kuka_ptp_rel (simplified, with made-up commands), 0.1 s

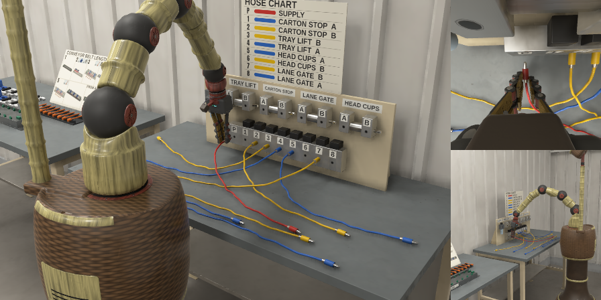R joints -2 44 18 76 -6 32 22, 765 16 91, 17 -5 -98, -26 -97 0, 13. Torso joints 340. Base. Camera -929 -726 805, 85 37 -38, 39 -92 -2

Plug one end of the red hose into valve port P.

PTP_REL {A1 -0.08, A2 0.17, A3 -0.04, A4 -0.21, A5 -0.02, A6 0.08, A7 0.09}
GRIP(0.0)
